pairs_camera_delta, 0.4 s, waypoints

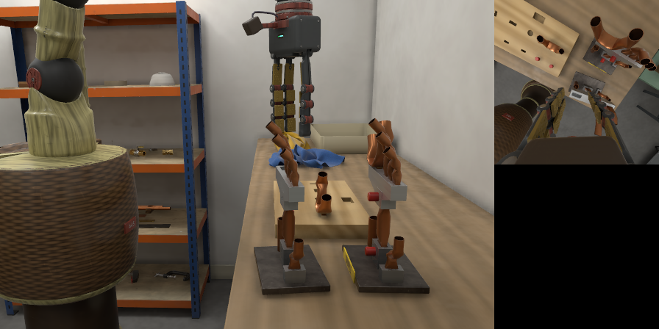R 85 -75 729, 3 98 21, 47 18 -87, 52. Camera 345, -2 -98 -22

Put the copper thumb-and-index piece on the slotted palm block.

position x=+48 y=+65 z=+98 rotation rx=-1.1 ry=-33.8 rz=-7.9
